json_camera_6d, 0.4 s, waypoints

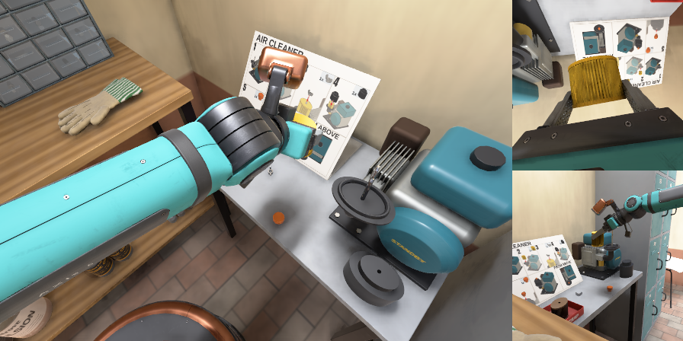R 76 -82 494, 45 -22 87, -86 -37 35, 83. Camera 1363, -8 -59 -80
{"arm": {"position": [0.076, -0.082, 0.494], "rotation": [-0.243, 0.902, 0.356, -0.859, -0.371, 0.353], "gripper": 0.083}}

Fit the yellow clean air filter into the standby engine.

{"arm": {"position": [0.153, -0.079, 0.368], "rotation": [-0.332, 0.855, 0.400, -0.750, -0.496, 0.438], "gripper": 0.071}}
